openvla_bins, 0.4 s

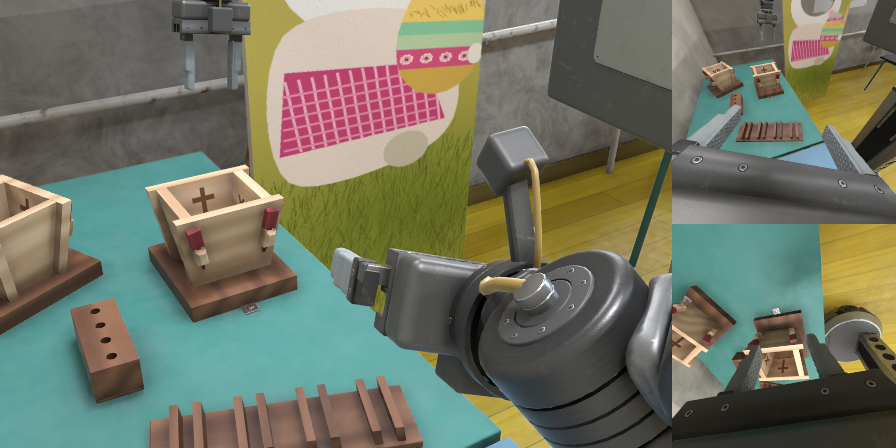R -194 -222 1161, -5 96 29, 86 -11 50, 60. L 63 37 506, -21 -10 97, 96 16 22, 110. Base. Camera 617, 0 -88 -48

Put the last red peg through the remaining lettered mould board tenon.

127 126 128 128 128 128 139 128 128 128 128 128 128 255 128 128 128
